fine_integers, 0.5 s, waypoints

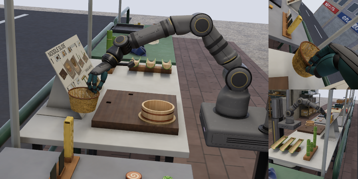R 610 163 145, 14 20 -97, 62 75 24, 0, tips 13 31 104, 18 42 104, 4 43 103. Base. Camera 388 1398 582, 6 -95 -32, -99 -8 6
61047,16251,14488,10332,28767,3669,0,1282,3096,10409,1760,4237,10442,372,4315,10261,0,0,0

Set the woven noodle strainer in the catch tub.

51986,12356,16181,4175,31022,3851,0,1359,4758,9761,1660,3270,9986,432,3851,10026,4,16,-1
